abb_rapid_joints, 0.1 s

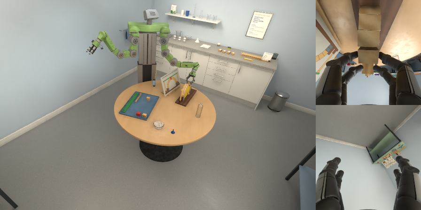R joints 70 8 73 72 129 136 68, 267 -711 565, 24 -66 -71, 94 -3 34, 126, tips 18 -74 147, 18 74 147, -18 74 147, -18 -74 147. L joints 67 9 27 61 93 -134 -137, 398 512 186, 53 -43 -73, 63 78 -1, 41, tips 18 28 147, 18 -29 147, -18 -20 145, -18 20 145. Torso joints 815. Base. Camera 2306 -318 1332, -77 17 -61, 17 98 6
T_ROB_R: MoveAbsJ [70.2,7.8,72.6,71.5,128.9,136.5,67.8], vmax, fine, tool0;
T_ROB_R: g_MoveTo 126.1;
T_ROB_R: Set_thumb [18.4,-73.9,146.7];
T_ROB_R: Set_index [18.4,73.7,146.7];
T_ROB_R: Set_middle [-18.4,73.7,146.7];
T_ROB_R: Set_ring [-18.4,-73.7,146.7];
T_ROB_L: MoveAbsJ [66.5,9.1,27.0,60.6,92.9,-134.0,-136.6], vmax, fine, tool0;
T_ROB_L: g_MoveTo 40.7;
T_ROB_L: Set_thumb [18.3,28.0,146.8];
T_ROB_L: Set_index [18.4,-28.7,147.1];
T_ROB_L: Set_middle [-18.4,-19.7,144.9];
T_ROB_L: Set_ring [-18.4,20.1,144.9];
Set_torso [814.5];
Set_base [0.0,0.0,0.0];

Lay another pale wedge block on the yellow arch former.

T_ROB_R: Set_thumb [18.4,-73.8,146.7];
T_ROB_R: Set_index [18.4,73.6,146.7];
T_ROB_R: Set_middle [-18.4,73.6,146.7];
T_ROB_R: Set_ring [-18.4,-73.6,146.7];
T_ROB_L: MoveAbsJ [66.5,9.5,25.9,60.4,91.7,-132.7,-138.1], vmax, fine, tool0;
T_ROB_L: g_MoveTo 26.2;
T_ROB_L: Set_thumb [18.3,23.1,145.7];
T_ROB_L: Set_index [18.4,-22.2,146.1];
T_ROB_L: Set_middle [-18.4,-22.3,145.9];
T_ROB_L: Set_ring [-18.4,22.7,145.9];
Set_base [-0.1,0.0,0.0];
